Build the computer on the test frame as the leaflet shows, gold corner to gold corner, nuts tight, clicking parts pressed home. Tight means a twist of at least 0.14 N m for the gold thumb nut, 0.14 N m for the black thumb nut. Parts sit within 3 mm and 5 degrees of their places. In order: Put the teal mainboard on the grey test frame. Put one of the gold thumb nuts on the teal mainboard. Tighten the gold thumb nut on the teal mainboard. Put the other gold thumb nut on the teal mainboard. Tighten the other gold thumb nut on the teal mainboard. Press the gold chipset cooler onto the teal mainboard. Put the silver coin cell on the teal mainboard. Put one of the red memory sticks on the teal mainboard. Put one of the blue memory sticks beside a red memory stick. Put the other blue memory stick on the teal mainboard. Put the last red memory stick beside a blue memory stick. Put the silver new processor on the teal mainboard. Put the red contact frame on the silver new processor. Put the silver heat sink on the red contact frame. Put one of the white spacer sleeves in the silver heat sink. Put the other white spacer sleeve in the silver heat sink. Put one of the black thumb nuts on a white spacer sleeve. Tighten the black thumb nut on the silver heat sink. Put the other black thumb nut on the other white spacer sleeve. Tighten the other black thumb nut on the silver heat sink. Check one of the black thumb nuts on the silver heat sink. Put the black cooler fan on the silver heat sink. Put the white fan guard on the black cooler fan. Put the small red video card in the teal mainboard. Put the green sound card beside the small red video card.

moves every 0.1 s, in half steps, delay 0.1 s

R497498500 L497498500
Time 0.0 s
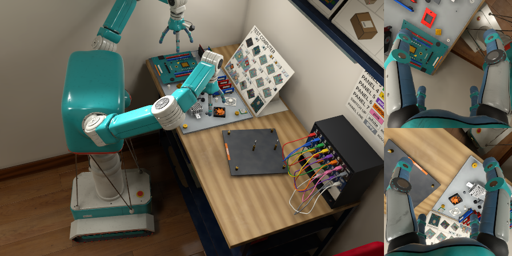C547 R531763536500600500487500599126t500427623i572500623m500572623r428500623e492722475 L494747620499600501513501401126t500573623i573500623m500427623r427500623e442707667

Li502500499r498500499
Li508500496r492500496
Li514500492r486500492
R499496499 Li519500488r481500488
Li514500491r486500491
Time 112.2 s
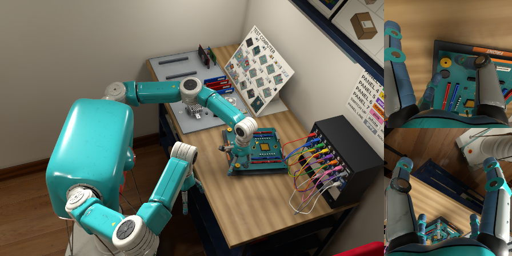C547 R506768424500600500482500598126t500427623i572500623m500572623r428500623e476722358 L566809494499600501413499549035t500524623i588500615m500475623r412500615e513754542

L457484589500446500500e477474612
L451496604500438500500t500501500i504500497r497500497e468474615
L450498605500436500500
L448500604500436500500
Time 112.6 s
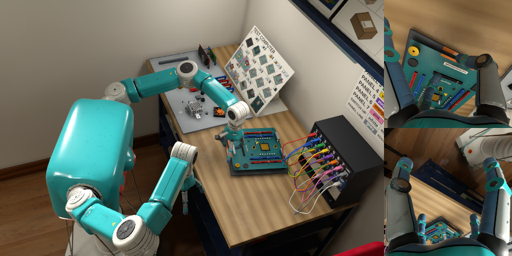C547 R507768424500600500482500598126t500427623i572500623m500572623r428500623e476722358 L558804512500600501401500514038t500526623i595500609m500474623r405500609e508747564

L448502604499436501500
L451500604499436501500
L451500604501436501500
L450500605501436501500
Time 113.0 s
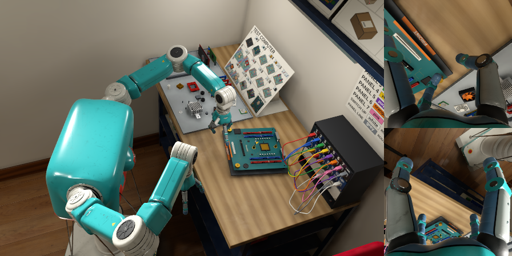C547 R507768424500600500482500598126t500427623i572500623m500572623r428500623e476722358 L547805535500600500406500465038t500526623i596500609m500474623r404500608e496745586

L450500605500436500500e425492570
L448502604500436500500e421492563
L450500602500436500500e420496556
L451502604500436500500e417500550
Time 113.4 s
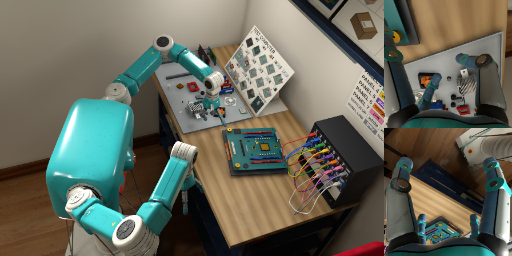C547 R506768424500600500482500598126t500427623i572500623m500572623r428500623e476722358 L536805558500600500434500425038t500526623i596500609m500474623r404500608e479743602

L450500605500436500500e415500543
L450500605501436501500
L448500604501436501500
L450502605500436500500
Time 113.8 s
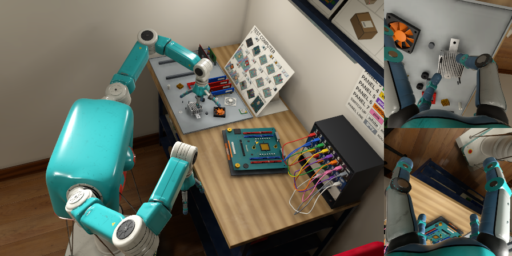C547 R506768424500600500482500598126t500427623i572500623m500572623r428500623e476722358 L525806581500600500478500403038t500526623i596500609m500474623r404500608e460743612

L450500605500438500500
L448500604500438500500
L448500604500436500500
L450502605500436500500
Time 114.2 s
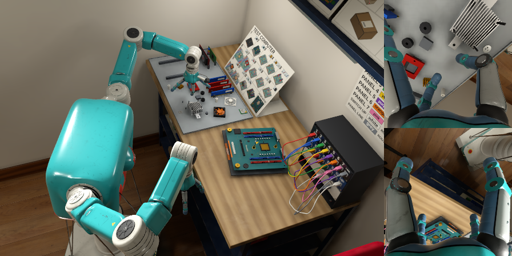C547 R506768424500600500482500598126t500427623i572500623m500572623r428500623e476722358 L513807604500600500526500404038t500526623i596500609m500474623r404500608e443744615

L451506601501440501500
L458520582501450501500e467508502
L469536562500462500500e482508502
L483544534501478499500
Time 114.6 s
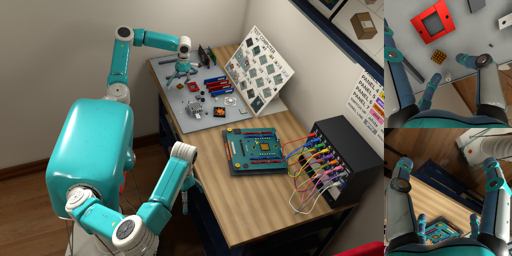C547 R506768424500600500482500598126t500427623i572500623m500572623r428500623e476722358 L503810625499600500566500425038t500526623i596500609m500474623r404500608e433744616

L494542511
L499524501
hold
L499498499
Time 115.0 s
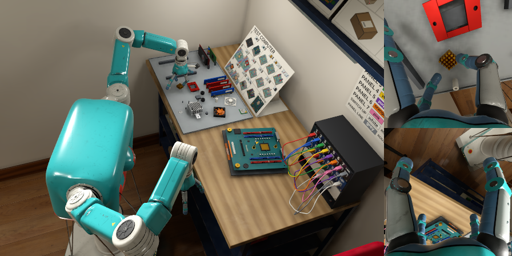C547 R506768424500600500482500598126t500427623i572500623m500572623r428500623e476722358 L501818629500600500573500432038t500526623i596500609m500474623r404500608e433745616

hold
L500500500
L500510497
L499522496499500501500
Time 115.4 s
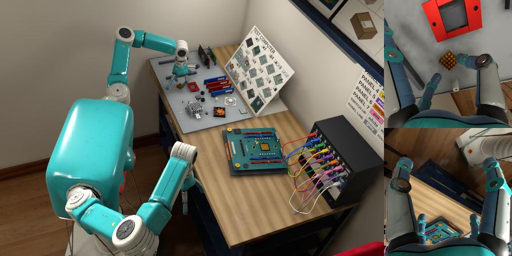C547 R506768424500600500482500598126t500427623i572500623m500572623r428500623e476722358 L501819629500600500573500432038t500526623i596500609m500474623r404500608e433745616

L500522497
L500518500
hold
hold
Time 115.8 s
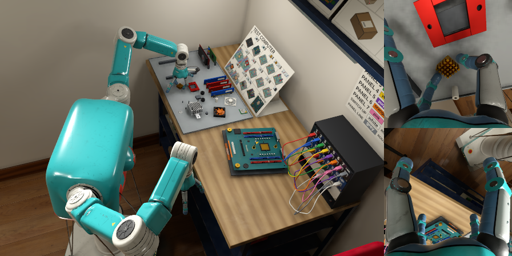C547 R506768424500600500482500598126t500427623i572500623m500572623r428500623e476722358 L501824629499600499573500432038t500526623i596500609m500474623r404500608e435745616

hold
Lt500492500m500509500
Lt500488500m500512500
Lt500488500m500512500
Lt500498499m500505498r500500501
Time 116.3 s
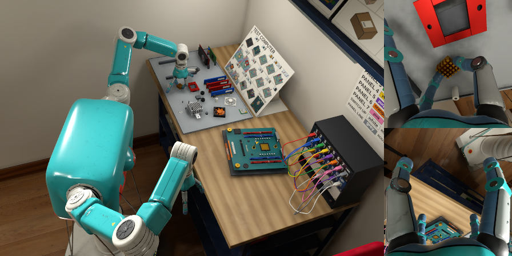C547 R506768424500600500482500598126t500427623i572500623m500572623r428500623e476722358 L501824629499600500573500432025t500519624i596500609m500481624r404500608e435745616

Lt500493495i498500502m500513492r502500502
Lt500487491i495500504m500521486r505500504
Lt500484491i493500505m500522487r505500504
L499498499i495500504r505500504
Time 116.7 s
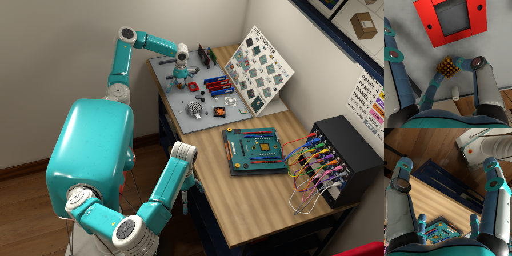C547 R506768424500600500482500598126t500427623i572500623m500572623r428500623e476722358 L501824629499600500573500432022t500519623i593500612m500483622r407500611e435745616

Li495500504m500521489r505500504
Lt500484492i494500504r505500504
Lr506500504
L499486501i495500503r506500504
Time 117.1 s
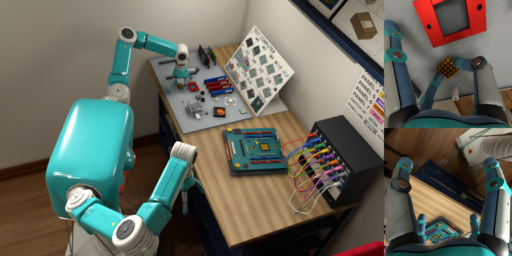C547 R506768424500600500482500598126t500427623i572500623m500572623r428500623e476722358 L501824629499600500573500432022t500518623i586500617m500482622r412500615e435745616

L499464501i494500503r506500503
L504444493500494500500i494500503r506500503
L511434483500486500500r506500503
L529444464500470500500i495500502r506500503
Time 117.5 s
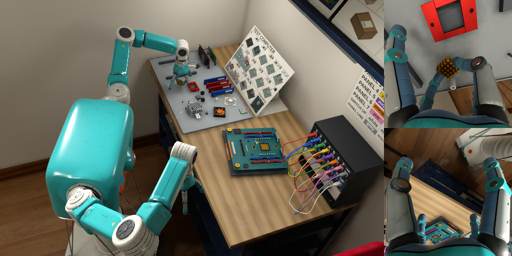C547 R506768424500600500482500598126t500427623i572500623m500572623r428500623e476722358 L502815628499600500575500434022t500518623i579500620m500482623r420500619e433744616

L551464440500452500500
L563480425500440500500
L566486419500434500500
L566488419500432500500
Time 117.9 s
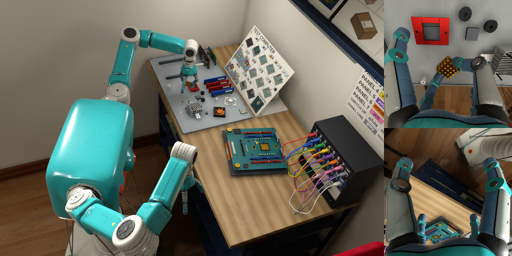C547 R506768424500600500482500598126t500427623i572500623m500572623r428500623e476722358 L513808614499600500594501467022t500518623i575500622m500482623r425500622e441744616

L566488419500432500500
L566488419499432499500
L567488420499432499500e576494474
L565486420500432500500
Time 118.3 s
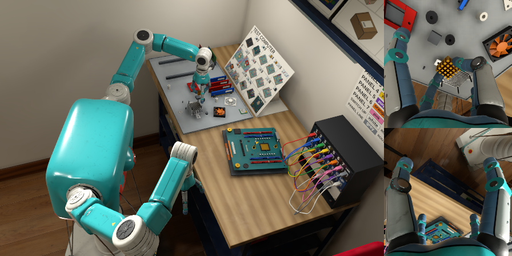C547 R506768424500600500482500598126t500427623i572500623m500572623r428500623e476722358 L529806597499600500598501518022t500518623i575500622m500482623r425500622e457745613

L566486419500432500500
L566488419500432500500
L566488419500434500500
L565488420500434497500
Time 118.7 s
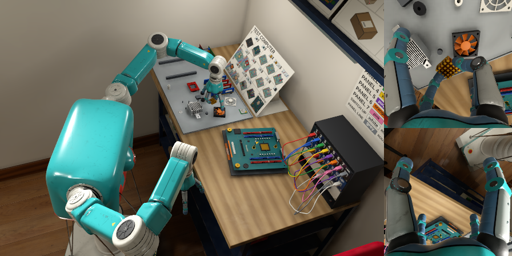C547 R506768424500600500482500598126t500427623i572500623m500572623r428500623e476722358 L544804579499600500577501564022t500518623i575500622m500482623r425500622e474744605

L565488420500432497500
L565486420500432500500
L566488419500432500500e569496422
L563492422500434500500e560498419
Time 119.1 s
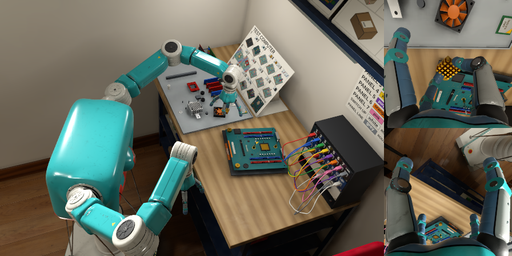C547 R506768424500600500482500598126t500427623i572500623m500572623r428500623e476722358 L559802561499600500535500594022t500518623i575500622m500482623r425500622e491744592

L562498423500436500500
L548516440500450500500
L527540464500470497500
L510550487500486497500
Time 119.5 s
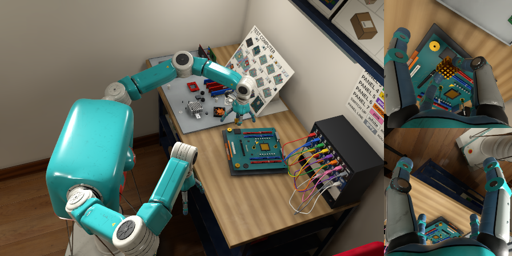C547 R507768424500600500482500598126t500427623i572500623m500572623r428500623e476722358 L571804546499600500494500600022t500518623i575500622m500482623r425500622e504745574

L500546497
L499532499
hold
L499500501
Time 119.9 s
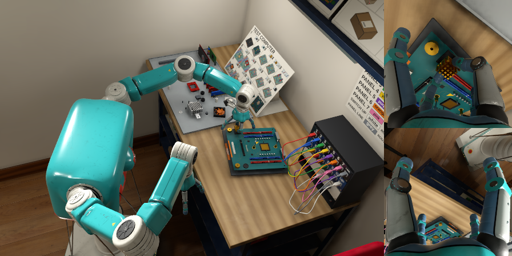C547 R507768424500600500482500598126t500427623i572500623m500572623r428500623e476722358 L572814546500600500490500600022t500518623i575500622m500482623r425500622e505750572

hold
hold
L500504500501500501500
L499510499503500500500
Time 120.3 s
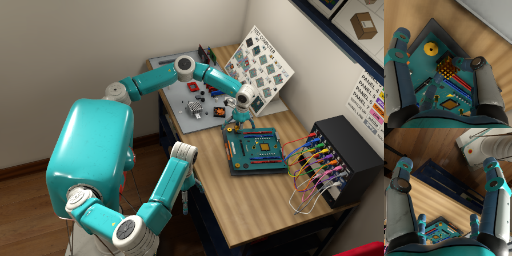C547 R506768424500600500482500598126t500427623i572500623m500572623r428500623e476722358 L572814546500600500490500600022t500518623i575500622m500482623r425500622e506750572

L499512499503500500500
L497510500
hold
hold
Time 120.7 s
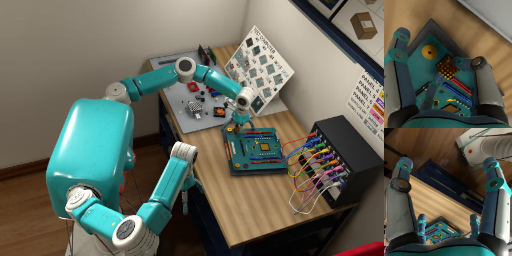C547 R506768424500600500482500598126t500427623i572500623m500572623r428500623e476722358 L572817546499600502490498600022t500518623i575500622m500482623r425500622e506752572

L500506500
L500512500
L497518500
L497524500
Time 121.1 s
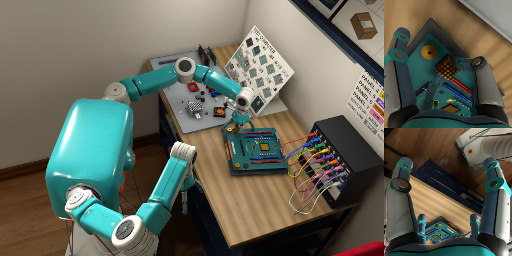C547 R506768424500600500482500598126t500427623i572500623m500572623r428500623e476722358 L572817545500600502490498600022t500518623i575500622m500483622r425500622e506752572

L499524501m500520490
L499522501m500521489
L499514501
L499506501
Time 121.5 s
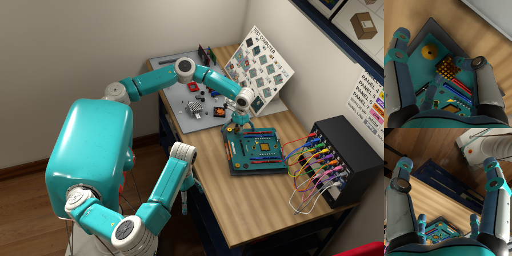C547 R506768424500600500482500598126t500427623i572500623m500572623r428500623e476722358 L572817545500600501490499600022t500519623i575500622m500484621r425500622e506752572

L499496501
L499490501
L499492501
L499492501500500500500
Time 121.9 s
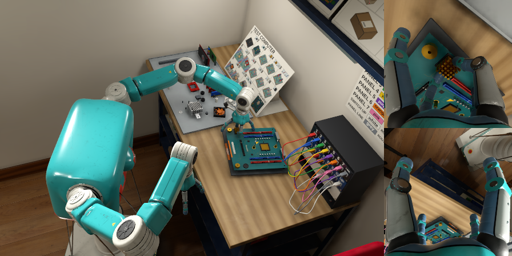C547 R507768424500600500482500598126t500427623i572500623m500572623r428500623e476722358 L572817545499600502490498600022t500518623i575500622m500483622r425500622e506752571

hold
hold
L499504499
L499510499
